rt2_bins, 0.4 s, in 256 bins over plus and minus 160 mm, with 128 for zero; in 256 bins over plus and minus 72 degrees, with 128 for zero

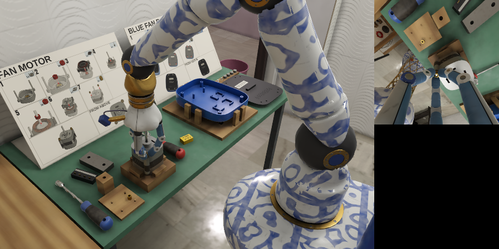R 463 38 121, 0 1 -100, 23 -97 -1, 8, tips 0 -12 147, 9 7 147, -12 5 147. Base. Camera 81 585 682, 35 -73 -58, -90 -44 1

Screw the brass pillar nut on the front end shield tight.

0 128 128 128 128 128 128 215 128 120 128 134 131 128 123 133 128 128 128 128
